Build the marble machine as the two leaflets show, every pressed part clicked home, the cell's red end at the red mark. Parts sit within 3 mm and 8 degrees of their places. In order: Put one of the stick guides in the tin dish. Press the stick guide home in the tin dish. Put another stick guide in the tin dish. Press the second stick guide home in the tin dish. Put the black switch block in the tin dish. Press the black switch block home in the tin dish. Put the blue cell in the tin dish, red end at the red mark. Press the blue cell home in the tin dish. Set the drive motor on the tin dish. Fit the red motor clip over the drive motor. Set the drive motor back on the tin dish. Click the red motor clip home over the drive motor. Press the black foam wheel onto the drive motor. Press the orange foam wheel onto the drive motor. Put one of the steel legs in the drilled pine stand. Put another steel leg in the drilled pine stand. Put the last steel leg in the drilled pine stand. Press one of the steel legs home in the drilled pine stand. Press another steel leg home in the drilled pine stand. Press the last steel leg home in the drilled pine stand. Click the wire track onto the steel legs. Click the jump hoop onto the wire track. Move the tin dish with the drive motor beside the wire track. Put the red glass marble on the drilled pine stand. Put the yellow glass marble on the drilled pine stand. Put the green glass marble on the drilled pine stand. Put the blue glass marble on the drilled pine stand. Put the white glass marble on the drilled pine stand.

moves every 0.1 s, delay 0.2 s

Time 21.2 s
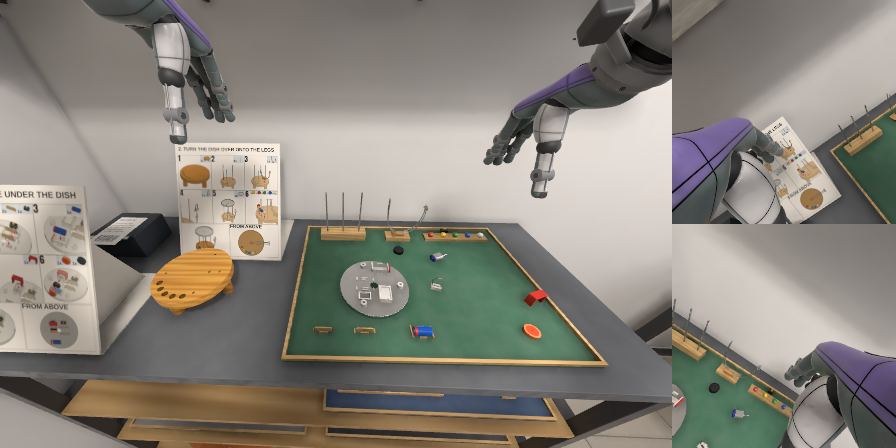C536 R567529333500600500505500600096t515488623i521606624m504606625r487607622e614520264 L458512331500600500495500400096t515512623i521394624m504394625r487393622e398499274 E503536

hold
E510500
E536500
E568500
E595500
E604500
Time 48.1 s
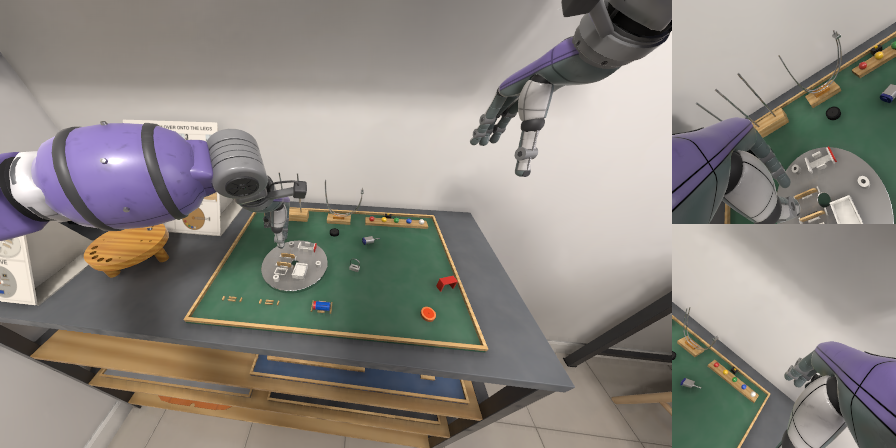C539 R563528336500600500500500600096t515488623i521606624m504606625r487607622e612519270 L471579343500599488500488401005t515468625i515439626m506456574r490460566e405525287 E500539

B500498500
B500495499
B500492499
B499489498
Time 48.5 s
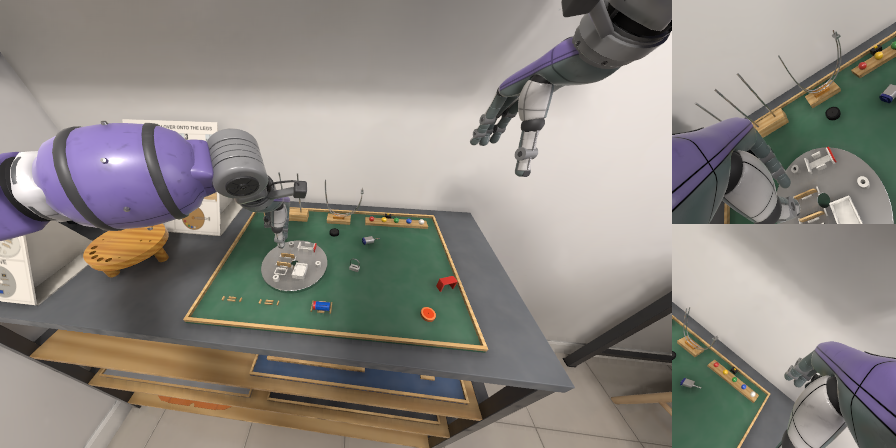C539 R563528336500600500500500600096t515488623i521606624m504606625r487607622e612519270 L472579343500599488500488401005t515468625i515439626m506456574r490460566e406525287 E500539

B499485498
B499482498
B499479497
B499476496
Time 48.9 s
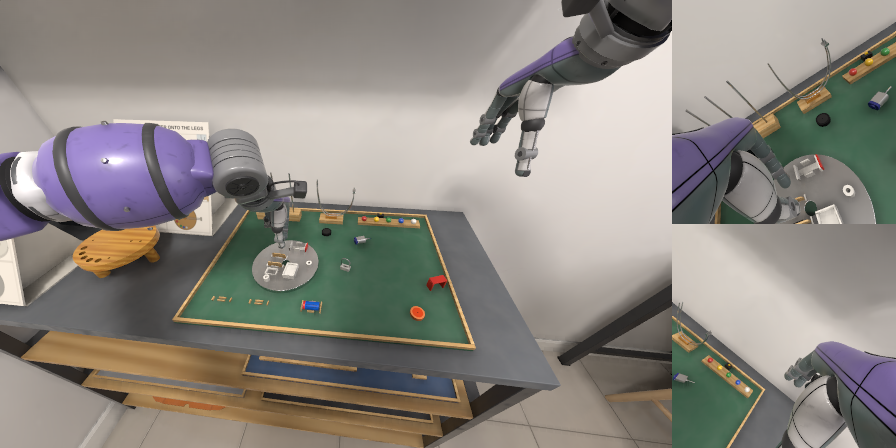C539 R563528336500600500500500600096t515488623i521606624m504606625r487607622e612519270 L471579343500599488500488401005t515468625i515439626m506456574r490460566e405525287 E500539

B499474496
B499471496
B498469496
B498467496
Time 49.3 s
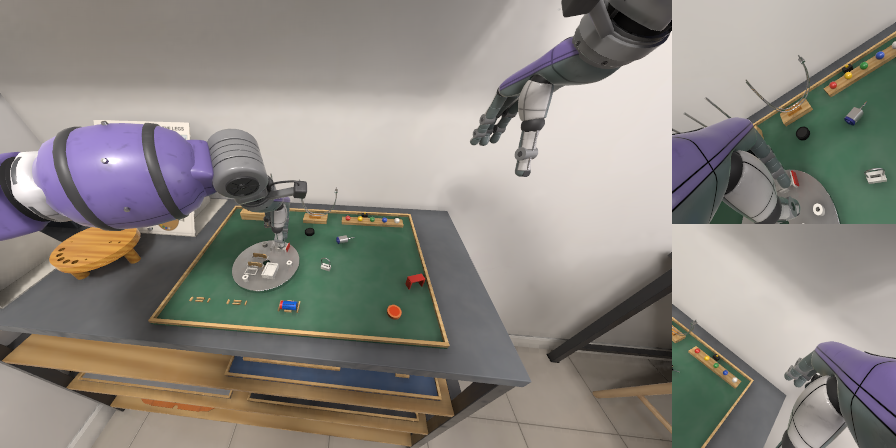C539 R563528336500600500500500600096t515488623i521606624m504606625r487607622e610519271 L471579343500599488500488401005t515468625i515439626m506456574r490460566e404525287 E500539

B498466495
B498464495
B498462495
B498462495
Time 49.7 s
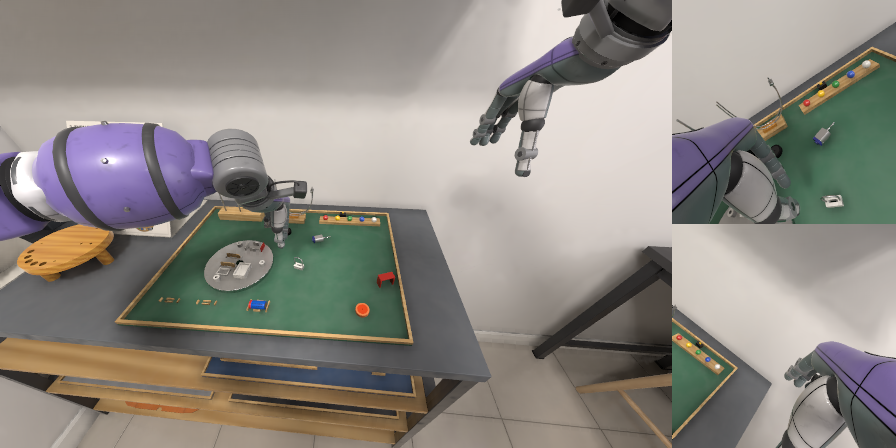C539 R563528336500600500500500600096t515488623i521606624m504606625r487607622e612519270 L471579343500599488500488401005t515468625i515439626m506456574r490460566e406525287 E500539

B498462495
B498461494
B498461494
B498461495
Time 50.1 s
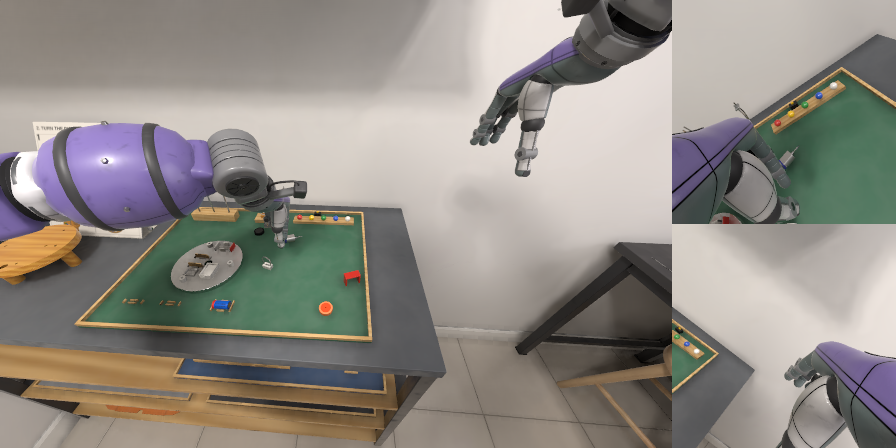C539 R563528336500600500500500600096t515488623i521606624m504606625r487607622e610519271 L471579343500599488500488401005t515468625i515439626m506456574r490460566e403525287 E500539

B498462495
B498463495
B499464495
B499465495
